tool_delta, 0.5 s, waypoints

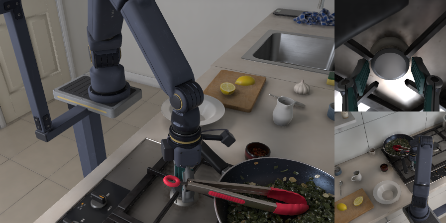R 32 495 488, 0 100 0, 21 0 -98, 61. Camera 526, -1 52 85, 100 1 0

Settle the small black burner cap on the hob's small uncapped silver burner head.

R501494448
